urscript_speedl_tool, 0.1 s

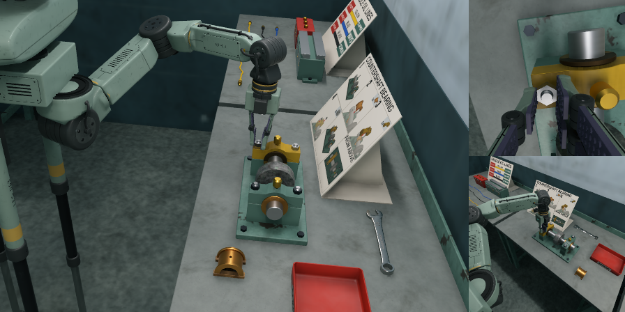R 109 666 1113, 0 100 0, 98 0 -21, 18. Base. Camera 1651, 4 55 84, 100 -6 0

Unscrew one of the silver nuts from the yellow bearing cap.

speedl(in_tool([-0.003, 0.006, -0.001, -0.01, 0.00, -2.15]), a=5)
rq_move(255)
set_base([0.000, 0.000, 0.00])
